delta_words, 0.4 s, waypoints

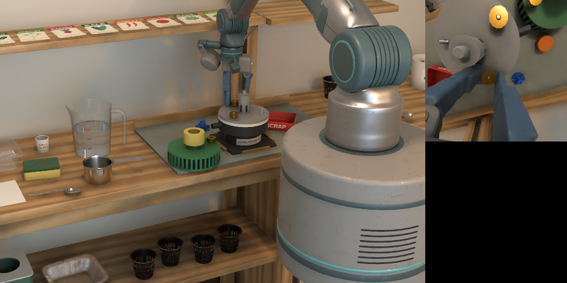R 64 751 1983, 0 100 0, -99 0 17, 29. Base. Camera 867, 1 41 91, 100 -2 0

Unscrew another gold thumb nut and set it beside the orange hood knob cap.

R right 2 cw 1 close 10 B500500500
